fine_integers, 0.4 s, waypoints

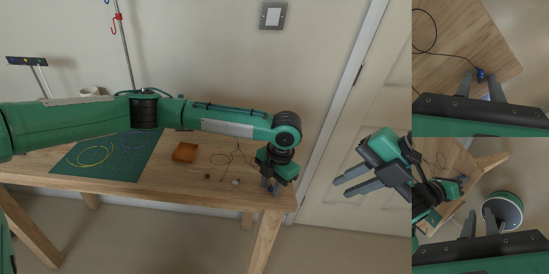R 666 -139 181, -16 44 -88, 9 -88 -46, 18. L 678 20 12, 0 -1 -100, -6 -100 1, 32. Camera 280 -197 513, 48 64 -60, 80 -60 0
66582,-13870,18146,-26625,-1774,1900,1754,67811,2049,1249,31340,-954,-8,3212

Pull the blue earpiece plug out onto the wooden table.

66584,-13881,18145,-26626,-1774,1902,1754,67758,2074,1228,31338,-959,-3,12
